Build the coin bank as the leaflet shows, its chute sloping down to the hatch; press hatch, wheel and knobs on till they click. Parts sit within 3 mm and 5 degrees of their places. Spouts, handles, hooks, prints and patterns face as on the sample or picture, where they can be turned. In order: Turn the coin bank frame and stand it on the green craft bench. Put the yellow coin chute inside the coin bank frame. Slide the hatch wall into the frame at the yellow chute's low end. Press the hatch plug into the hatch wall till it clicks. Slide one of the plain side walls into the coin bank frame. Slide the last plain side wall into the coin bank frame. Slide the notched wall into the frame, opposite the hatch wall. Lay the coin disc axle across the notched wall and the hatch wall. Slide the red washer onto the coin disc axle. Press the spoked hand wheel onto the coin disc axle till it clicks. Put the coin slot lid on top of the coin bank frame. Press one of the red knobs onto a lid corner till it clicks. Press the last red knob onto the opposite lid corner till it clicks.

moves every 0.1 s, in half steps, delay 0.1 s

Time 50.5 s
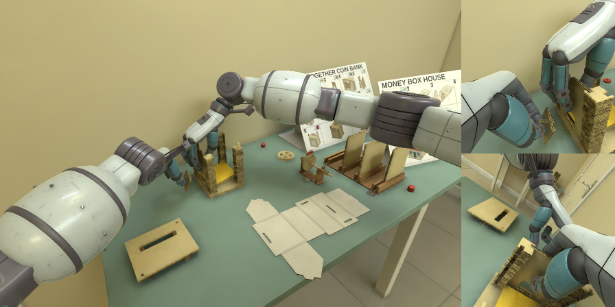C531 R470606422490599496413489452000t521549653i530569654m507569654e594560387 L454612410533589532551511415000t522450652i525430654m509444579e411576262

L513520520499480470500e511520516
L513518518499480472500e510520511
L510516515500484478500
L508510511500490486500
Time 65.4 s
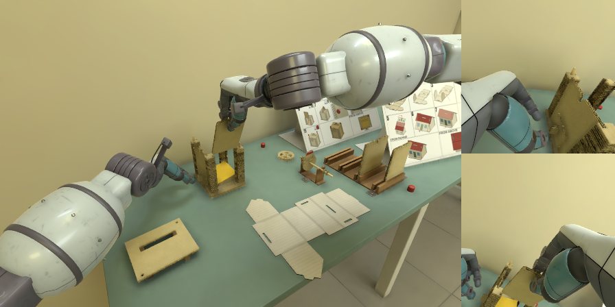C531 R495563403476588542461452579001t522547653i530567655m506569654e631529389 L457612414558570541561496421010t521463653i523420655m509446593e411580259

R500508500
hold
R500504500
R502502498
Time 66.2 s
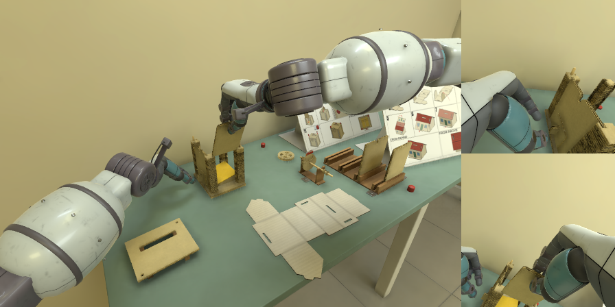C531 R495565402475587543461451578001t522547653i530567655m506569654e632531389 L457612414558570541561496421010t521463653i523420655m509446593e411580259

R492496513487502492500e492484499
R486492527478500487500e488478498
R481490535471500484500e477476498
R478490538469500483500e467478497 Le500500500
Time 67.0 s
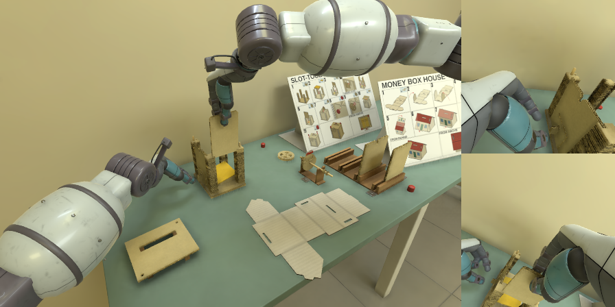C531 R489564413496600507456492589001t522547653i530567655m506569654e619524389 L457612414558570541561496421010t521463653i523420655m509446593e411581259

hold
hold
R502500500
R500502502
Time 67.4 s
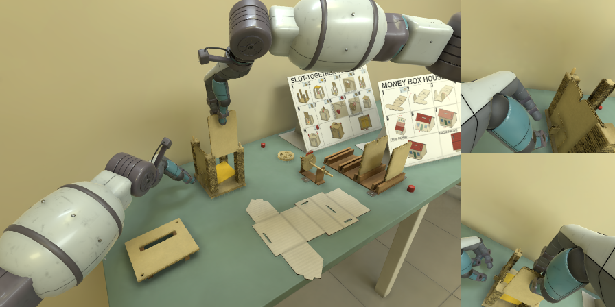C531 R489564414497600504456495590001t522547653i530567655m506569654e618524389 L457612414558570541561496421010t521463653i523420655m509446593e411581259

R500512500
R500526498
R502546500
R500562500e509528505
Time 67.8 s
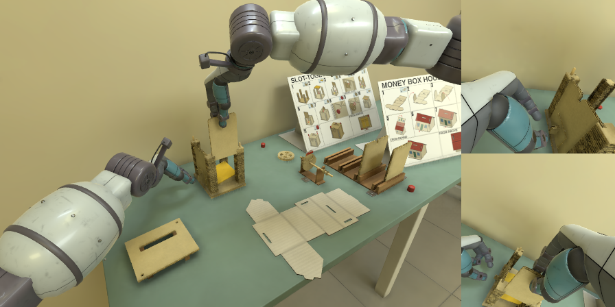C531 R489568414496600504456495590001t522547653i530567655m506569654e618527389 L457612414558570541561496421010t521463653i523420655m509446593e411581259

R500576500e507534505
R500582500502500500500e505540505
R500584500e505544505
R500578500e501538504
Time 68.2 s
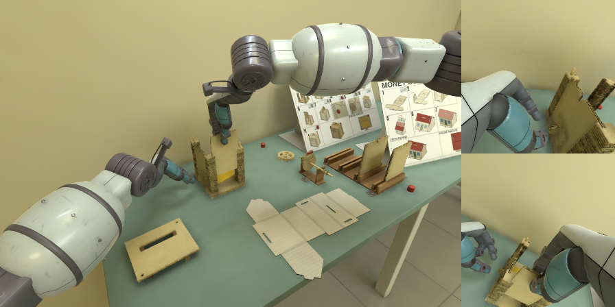C531 R489583414496600505456494589001t522547653i530567655m506569654e619534390 L457612414558570541561496421010t521463653i523420655m509446593e411580259

R500564500e500528502
R500552500
R500538500
R500530498
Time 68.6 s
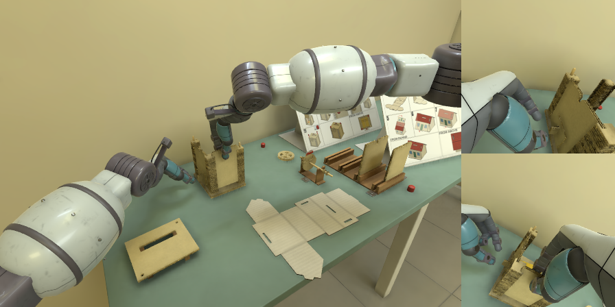C531 R489593414497600505456494590001t522547653i530567655m506569654e619539391 L457612414558570541561496421010t521463653i523420655m509446593e412580259

hold
R500504500
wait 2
Rt503511497i499492497m500496498
Rt501504499i500497499m500499499
Rt500499500i500501500m500501500
hold
Rt500499500i500501500m500501500
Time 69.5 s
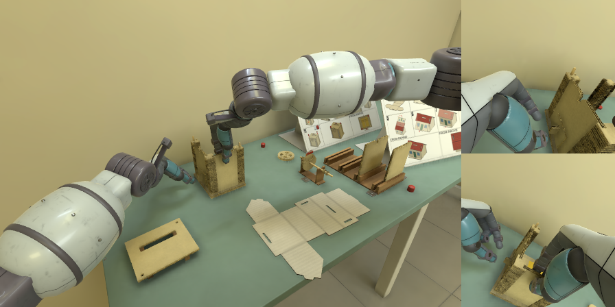C531 R489595414497600505456494590005t522545653i530569655m506571654e619540391 L457612414558570541561496421010t521463653i523420655m509446593e412580259

Ri500501500m500501500
Rt500497500i500503500m500503500
Rt500493500i500508500m500506500
Rt500491500i500510500m500508500
Rt500495500i500507500
hold
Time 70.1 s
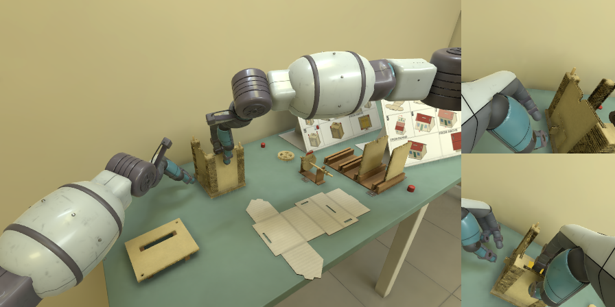C531 R489595414497600505456494590020t522537653i530578655m506578654e619540391 L457612414558570541561496421010t521463653i523420655m509446593e412580259

hold
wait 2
R500498500
R500484500
R502466500
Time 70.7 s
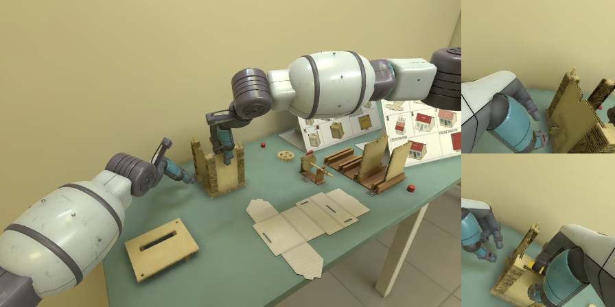C531 R489594414497600505456494589022t522537653i530579655m506579655e619540391 L457612414558570541561496421010t521463653i523420655m509446593e412580259

R508440501e510468498
R522424500e522456496
R555434499498498500500e554462495
R585458498
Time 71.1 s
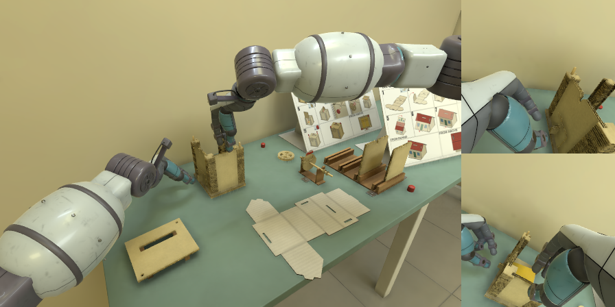C531 R494580414496600505455494589022t522537653i530579655m506579655e625532390 L457612414558570541561496421010t521463653i523420655m509446593e411580259

R605484499498498498500
R608496501e605504487
R608504501498498498500e604502481
R608504501
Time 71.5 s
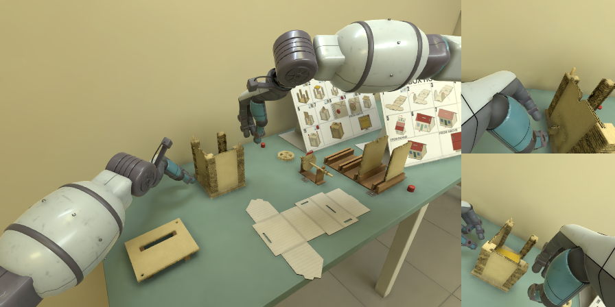C531 R516578414497600504454495589022t522537653i530579655m506579655e647532387 L457612414558570541561496421010t521463653i523420655m509446593e412580259

R607504499498498498500
R607506499
R606504501498498498500e603504461
R606502501
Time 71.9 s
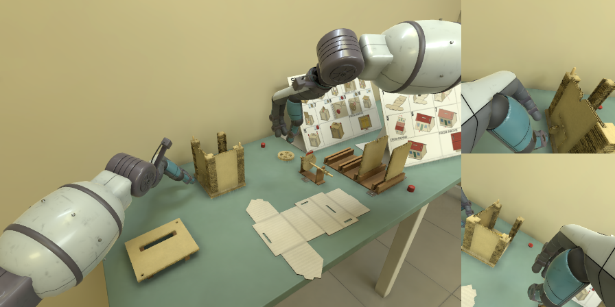C531 R539579414497600504453495588022t522537653i530579655m506579655e669535380 L457612414558570541561496421010t521463653i523420655m509446593e411580259

R607502499498498498500
R607502499
R608502501498500498500e590510443
R605502499498498498500e585504437
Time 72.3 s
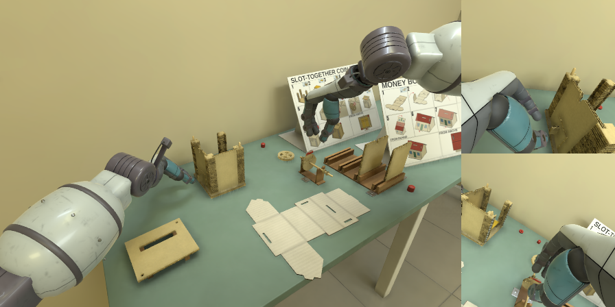C531 R562579414497600503452496588022t522537653i530579655m506579655e690538369 L457612414558570541561496421010t521463653i523420655m509446593e411580259

R605502499498498498500e588508431
R606502501498498498500e580512430
R607506499e575514427
R606504501498498498500
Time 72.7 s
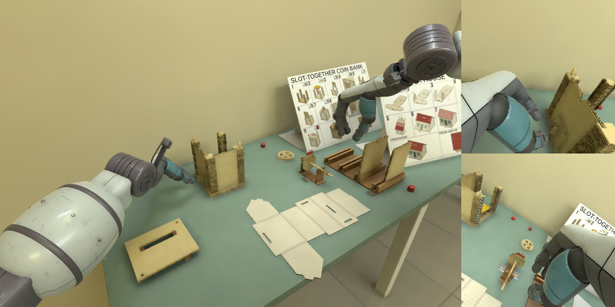C531 R584580414498600502451498587022t522537653i530579655m506579655e708540353 L457612414558570541561496421010t521463653i523420655m509446593e411580259

R606504501
R605510499498500498500
R599516500498500498500
R591522501498498498500
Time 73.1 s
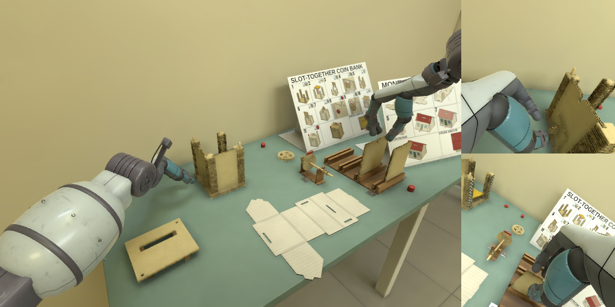C531 R607582414499600501450499587022t522537653i530579655m506579655e721543336 L457612414558570541561496421010t521463653i523420655m509446593e411580259

R569520501
R545516501
R520510501
hold
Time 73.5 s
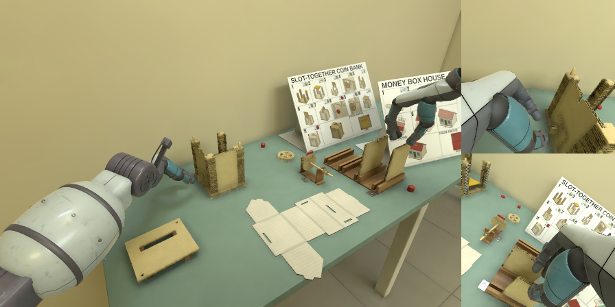C531 R617586414499600501450499586022t522537653i530579655m506579655e727545327 L457612414558570541561496421010t521463653i523420655m509446593e411580259

hold
hold
R502508500
R502520502
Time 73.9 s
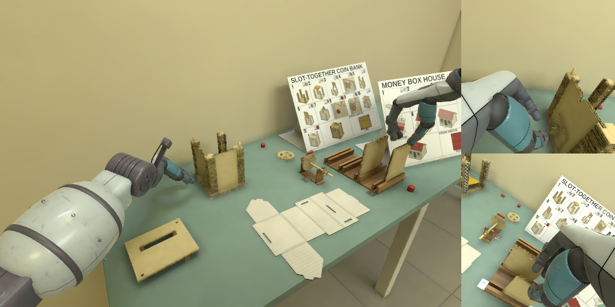C531 R618586414499600501450499586022t522537653i530579655m506579655e727545327 L457612414558570541561496421010t521463653i523420655m509446593e411580259

R502534502500500498500
R502542502
R502538500
R500528500
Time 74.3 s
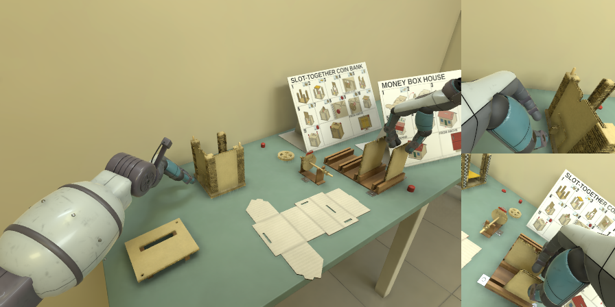C531 R618594414500600500450500586022t522537653i530579655m506579655e727546327 L457612414558570541561496421010t521463653i523420655m509446593e411580259

R500514500
R500504500
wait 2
R500500500t500504500i500495500m500496500
Rt500506500i500493500m500495500
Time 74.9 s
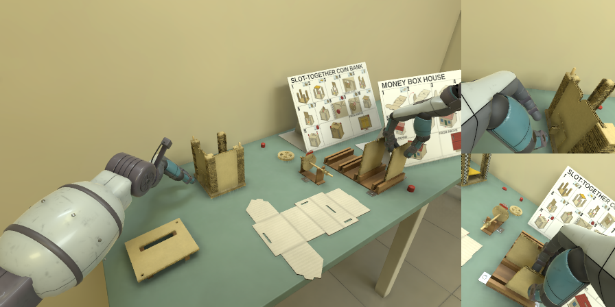C531 R618596414500600500450500586022t522537653i530579655m506579655e727546327 L457612414558570541561496421010t521463653i523420655m509446593e411580259

Ri500493499m500495500
Rt500505500i500493499m500495500
Rt500504500i500494500m500495500
Rt499504500m500495500
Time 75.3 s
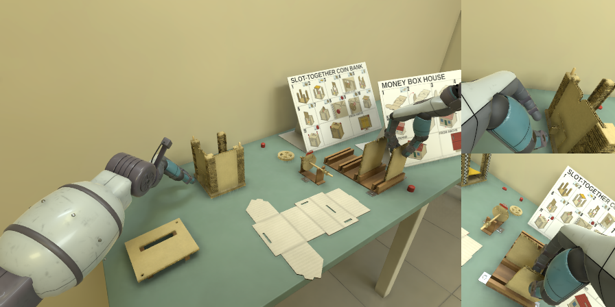C531 R618596414500600500450500586008t522543653i530570655m506573655e727546327 L457612414558570541561496421010t521463653i523420655m509446593e411580259

Rt499505500i500495500m500495500
Rt499500500i500500499m500495500
Rt500504499i500496499m500499500
Rt501510497i499493498m500499499
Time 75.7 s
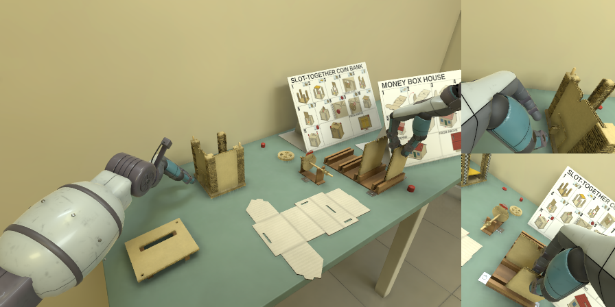C531 R618595414500600500450500586003t521544654i530568655m506568655e727546327 L457612414558570541561496421010t521463653i523420655m509446593e411580259

Rt502515495i499490497m500498498
Rt502516495i499489496m500496498
Rt502516495i500488496m500495498
hold
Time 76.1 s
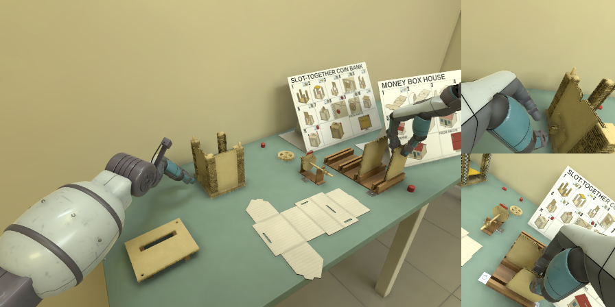C531 R618596414500600500450500586001t522546654i531567655m506568655e727546327 L457612414558570541561496421010t521463653i523420655m509446593e411580259

hold
R500486500t501516495
R500468500
R498444500
R492428501
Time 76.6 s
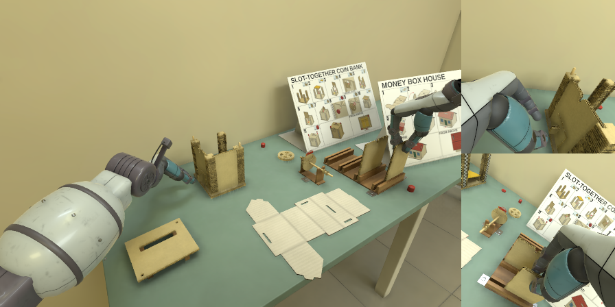C531 R618589414500600501450500586001t522546654i531566655m506568655e727545327 L457612414558570541561496421010t521463653i523420655m509446593e411580259

R476414504502500502500
R460408504505500503500e480482538
R448406504507502503500e473476543 Le500496500
R440410506509502503500e467474548
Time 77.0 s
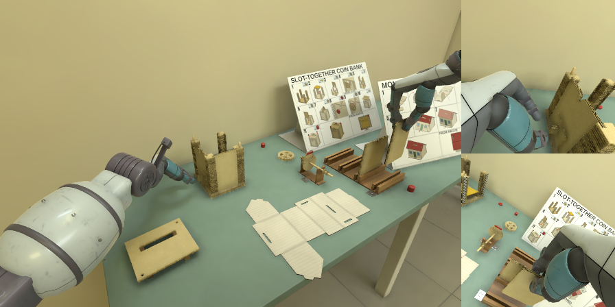C531 R611570415498600504450496587001t521546654i531566655m506568655e723542334 L457612414558570541561496421010t521463653i523420655m509446593e411579259

R430422507509500505500
R418438509509500505500
R407462511509500505500
R399482513509500505500
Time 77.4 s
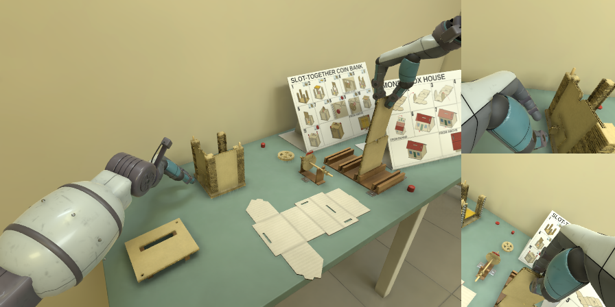C531 R594557417495599510451489586001t521546654i531566655m506568655e713537347 L457612414558570541561496421010t521463653i523420655m509446593e411580259

R394498511509500505500e440482565
R394502511509500505500e433480564
R394502511509500505500e431482562
R394502511509502507500e427488561
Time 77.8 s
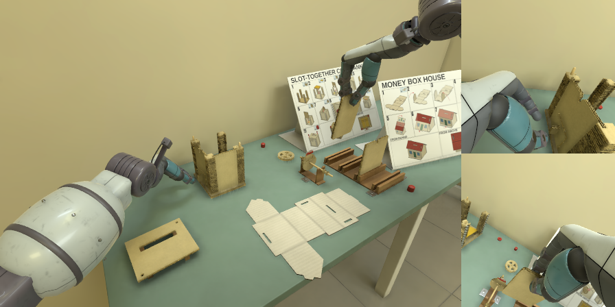C531 R571556420492598515451483586001t521546654i531566655m506568655e698533362 L457612414558570541561496421010t521463653i523420655m509446593e411580259

R392502511509502507500e421490560
R392504511509500505500e418494558
R393502513511500504500e416494554
R394502511511500504500e415490548
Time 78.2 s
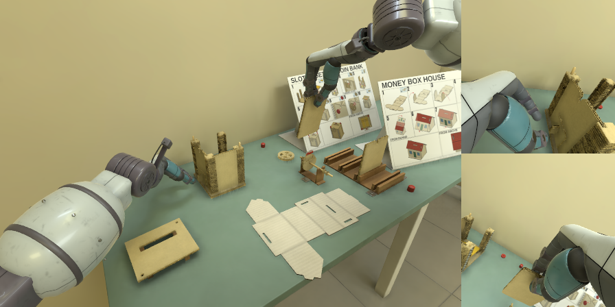C531 R548557423489597522453476585001t521546654i531566655m506568655e681531374 L457612414558570541561496421010t521463653i523420655m509446593e411580259

R396502511509500505500e414494542
R394502511509500507500e411500541
R393502513509500507500e407500538 Le500506500
R393504513509500505500e406502534
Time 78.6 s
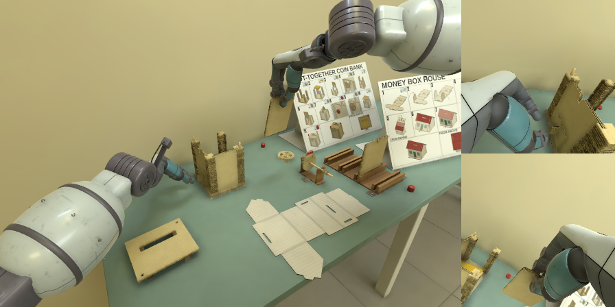C531 R525557425486595527454469583001t521546654i531566655m506568655e661530383 L457613414558571541561496421010t521463653i523420655m509446593e411581259

R395500513509500505500e401498528
R396504511509502507500e403502524
R394504511511502506500e404502520
R394510511511500504500e401506516
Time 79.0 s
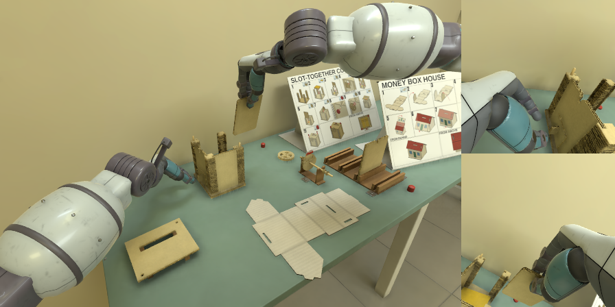C531 R503557428483593533455463581001t521546654i531566655m506568655e640530388 L457612414558570541561496421010t521463653i523420655m509446593e411580259

R397514513509500505500e405508512
R407518511509500505500e414516508
R429514510507500505500e438512504
R454512505505500503500
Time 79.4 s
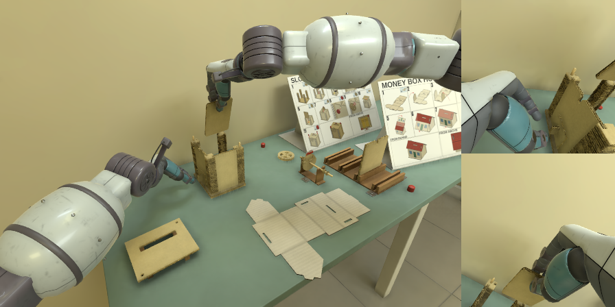C531 R483561430481591538456458579001t521546654i531566655m506568655e622532390 L457612414558570541561496421010t521463653i523420655m509446593e411580259

R481504505
R496502503502500502500t503516495m500495497
hold
hold
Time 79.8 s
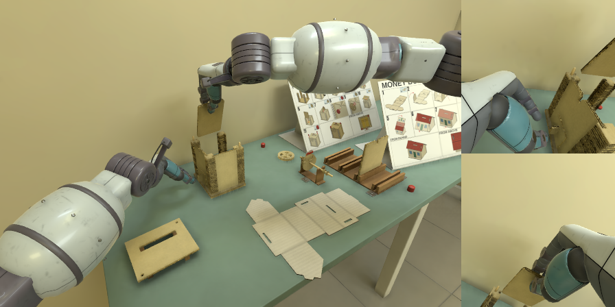C531 R480561431480590539457456579001t522546654i531566655m506568654e619532390 L457612414558570541561496421010t521463653i523420655m509446593e411580259

R500506500503502504500
R498510500503504506500
R498514500503504508500
R498512498503504508500
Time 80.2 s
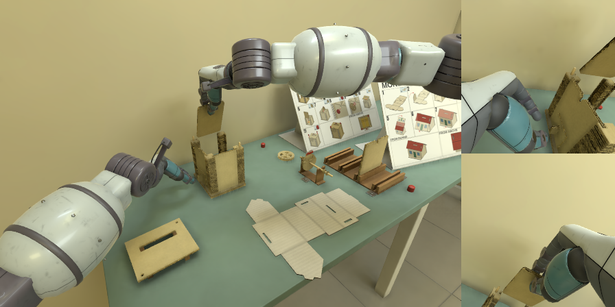C531 R480563431477588541460453579001t522546654i531566655m505568654e619535390 L457612414558570541561496421010t521463653i523420655m509446593e411580259

R500510498
R500508500
R500506500
R500506500
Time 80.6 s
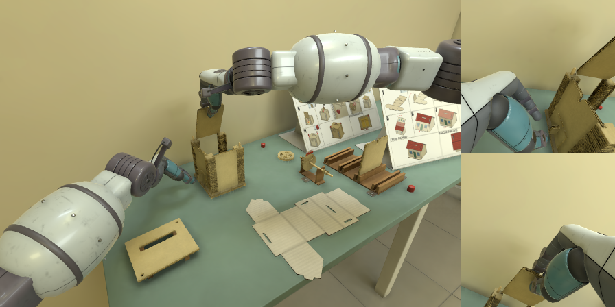C531 R480564431476588542462452579001t522546654i531566655m505568654e620536390 L457612414558570541561496421010t521463653i523420655m509446593e411580259

R502502498
R503500495
R503500495
hold
